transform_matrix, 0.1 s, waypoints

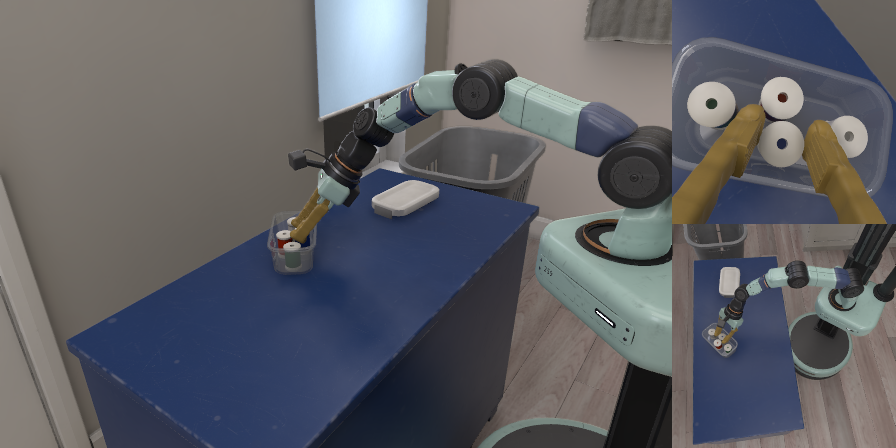R 416 -357 57, 56 -16 -81, -26 -97 2, 29. Camera 579 486 502, -23 -86 -46, -96 27 -3
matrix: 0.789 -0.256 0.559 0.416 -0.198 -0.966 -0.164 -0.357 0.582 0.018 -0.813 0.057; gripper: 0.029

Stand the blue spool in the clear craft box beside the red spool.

matrix: 0.783 -0.266 0.561 0.416 -0.209 -0.964 -0.166 -0.357 0.585 0.013 -0.811 0.053; gripper: 0.027
